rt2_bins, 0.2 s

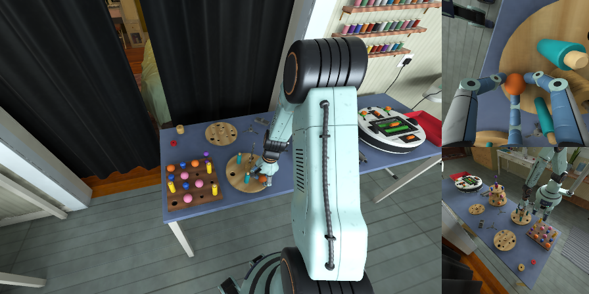R 322 -221 40, 0 0 -100, 94 -35 0, 33, tips 0 -25 146, 21 12 146, -21 12 146. Base. Camera 40 170 745, 58 -34 -74, -51 -86 0

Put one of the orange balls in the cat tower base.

0 128 128 128 128 128 128 223 128 122 130 135 132 131 121 133 132 128 128 128
